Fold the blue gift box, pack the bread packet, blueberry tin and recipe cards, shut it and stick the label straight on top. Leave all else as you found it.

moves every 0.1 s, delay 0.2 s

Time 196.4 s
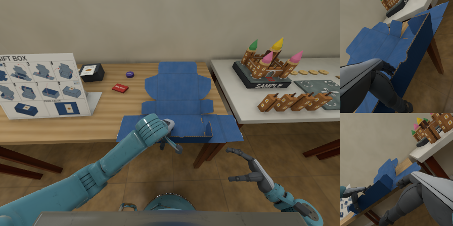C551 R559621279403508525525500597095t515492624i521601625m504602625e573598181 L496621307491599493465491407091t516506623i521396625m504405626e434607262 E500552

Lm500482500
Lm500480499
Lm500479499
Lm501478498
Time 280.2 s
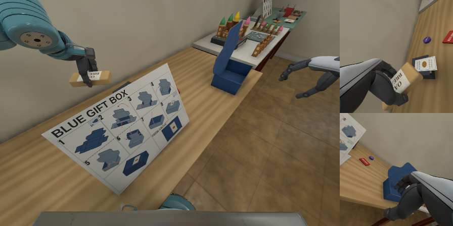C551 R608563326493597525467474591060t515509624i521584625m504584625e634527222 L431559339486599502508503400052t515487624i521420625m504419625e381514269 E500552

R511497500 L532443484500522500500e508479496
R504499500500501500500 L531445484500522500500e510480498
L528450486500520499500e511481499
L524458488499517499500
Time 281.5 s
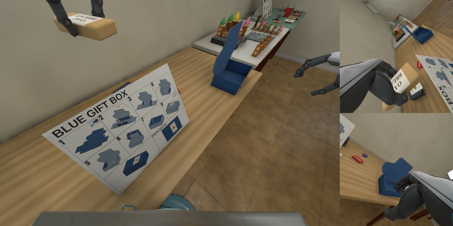C551 R614561326493597525472474592060t515509624i521584625m504584625e634526221 L452522328489599508457503410052t515487624i521420625m504419625e388500268 E500552

B505482510
B506477512
B508473515
B510468517
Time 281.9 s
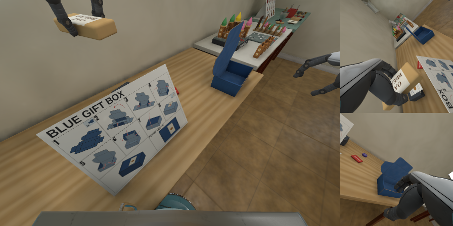C551 R614561326493597525472474592060t515509624i521584625m504584625e633526220 L452522328489599508457503410052t515487624i521420625m504419625e387500268 E500552

B511463520
B512459522
B514456525
B515452527
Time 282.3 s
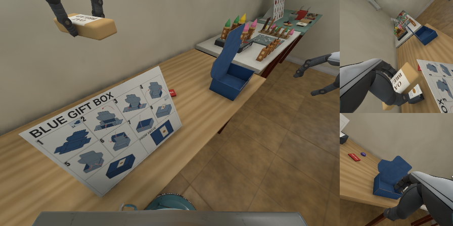C551 R614562326493597525472474592060t515509624i521584625m504584625e634526221 L452522328489599508457503410052t515487624i521420625m504419625e388500268 E500552

B516448528
B517445530
B519442532
B520439534
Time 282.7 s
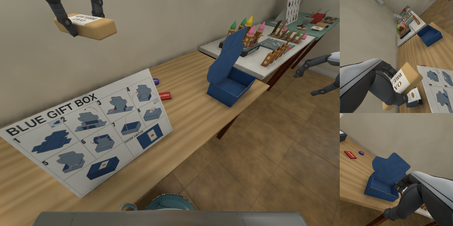C551 R614562326493597525472474592060t515509624i521584625m504584625e633526221 L452522328489599508457503410052t515487624i521420625m504419625e388500268 E500552

B520436535
B521434536
R500500500 B522433537
B522432538
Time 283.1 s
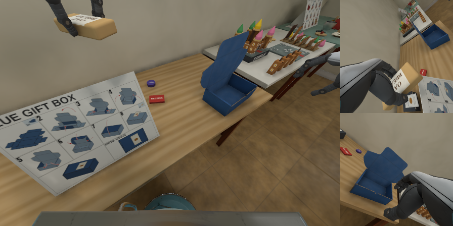C551 R614562326493597525472474592060t515509624i521584625m504584625e630526218 L452522328489599508457503410052t515487624i521420625m504419625e385500268 E500552

B522431539
B523430539
B523429539
Lt502489499i500506500m499503500 B523429539
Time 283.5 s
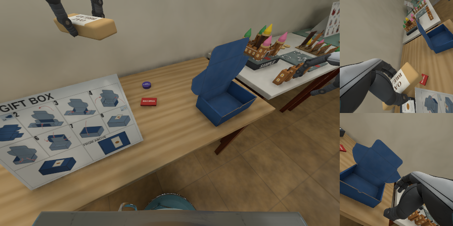C551 R614561326493597525472474592060t515509624i521584625m504584625e634526222 L452522328489599508457503410052t515487624i521420625m504419625e388500268 E500552

B523430539
B522431538
B522431537
B521433537
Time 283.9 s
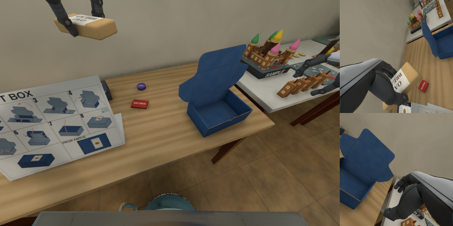C551 R614562326492597525472474592060t515509624i521584625m504584625e633526221 L452522328489599508457503410053t516486625i521419626m503419626e388500268 E500552

B521435536
B520437535
B519440533
B518443532
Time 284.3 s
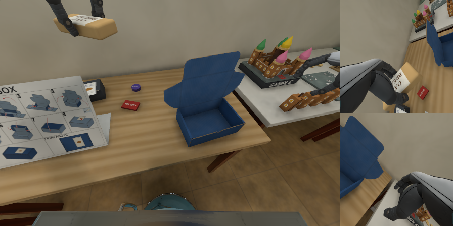C551 R614562326492597525472474592060t515509624i521584625m504584625e634526221 L452522328489599508457503410053t516486625i521419626m503419626e388500268 E500552

Lt499489499i500507499 B517445530
B516448528
B515452526
B514457524
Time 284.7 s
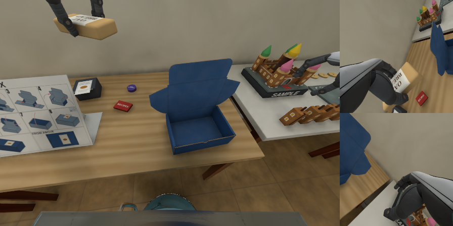C551 R614562326492597525472474592060t515509624i521584625m504584625e631526219 L452522328489599508457503410052t515486625i521419626m503419626e386500268 E500552

B512461522
B510465519
B509469517
B508474514
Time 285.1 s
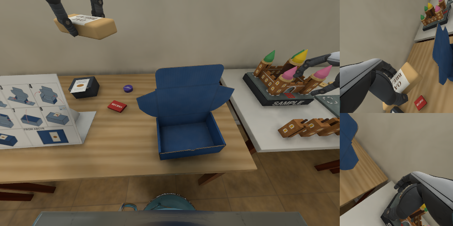C551 R613562326492597525472474592060t515509624i521584625m504584625e633526221 L452522328489599508457503410052t515486624i521420625m503419626e388500268 E500552

B506479512
B505484509
B503489506
B502494503
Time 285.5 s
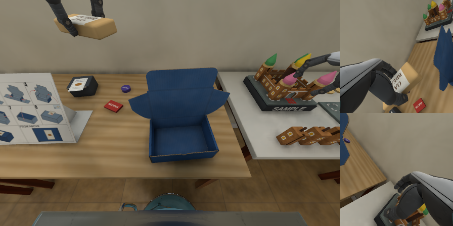C551 R613562326492597525472474592060t515509624i521584625m504584625e632526220 L452522328489599508457502410052t515486624i521420625m503419626e387500268 E500552

hold
hold
hold
hold
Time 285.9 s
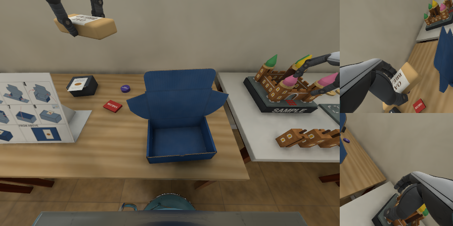C551 R614562326492597525472474592060t515509624i521584625m504584625e634526221 L452522328489599508457503410052t515486624i521420625m503419626e388500268 E500552

hold
L501504495500503500500
L502510488500507500500
L505518478500513500500
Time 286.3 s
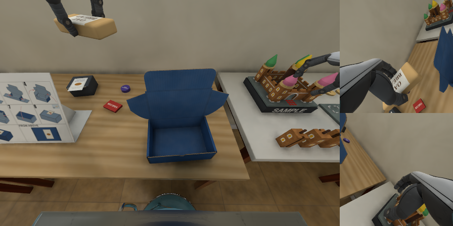C551 R614562326492597525472474592060t515509624i521584625m504584625e633526221 L453522327489599508455503411052t515486624i521420625m503419626e388501268 E500552

L508526470500518500500
L514535463500523500500
L519541459499526500500
L526544461499526500500e490517498
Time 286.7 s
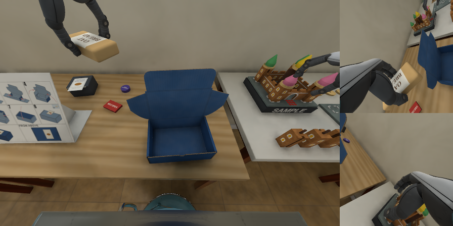C551 R614562326492597525472474592060t515509624i521584625m504584625e634526221 L456533316491599512435503424052t515486624i521420625m503419626e381508265 E500552

L531546465499525500500e498513506
L536548472499524500500e505509515
L539550478499522499500
L541551487500520499500
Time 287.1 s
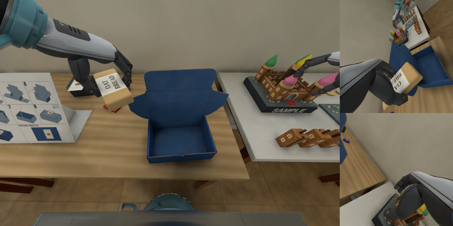C551 R614562326492597525472474592060t515509624i521584625m504584625e634526221 L468552301495599514412502452052t515486624i521420625m503419626e379514267 E500552

L541553494500518500500t502489499m501504499
L539554502500516500500
L537554508499515499500e532525537
L531550512500512499500e530524530
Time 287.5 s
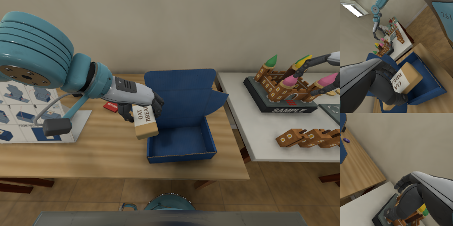C551 R613562326493597525472474592060t515509624i521584625m504584625e633526221 L485573298499599514403502477052t516486625i521420625m504419625e390520282 E500552

L525543513500509500500
L517532511501506500500
L511522509501504500500
L505511506
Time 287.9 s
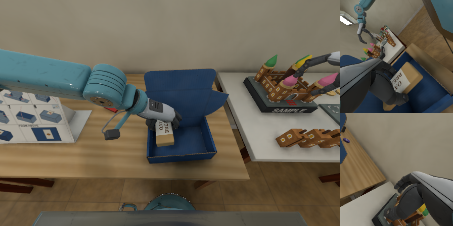C551 R614562326493597525472474592060t515509624i521584625m504584625e633526221 L496591302501599514400502491052t516487625i521420625m504419625e400529292 E500552

hold
hold
Lt499489499
hold
L500502500
